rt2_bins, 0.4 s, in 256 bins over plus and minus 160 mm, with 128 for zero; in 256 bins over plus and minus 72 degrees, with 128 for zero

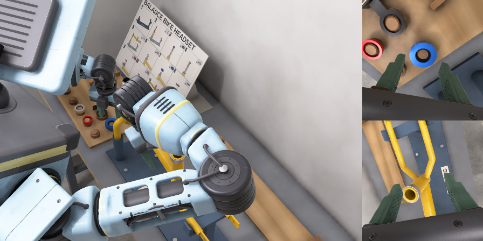R 382 -219 335, 18 -27 -95, -92 31 -26, 65. L 531 190 77, 0 -1 -100, 39 -92 1, 53. Base. Camera -160 -758 1276, 51 46 -73, 68 -73 2

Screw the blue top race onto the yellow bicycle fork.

0 128 128 128 128 128 128 105 130 129 104 129 127 128 132 128 128 128
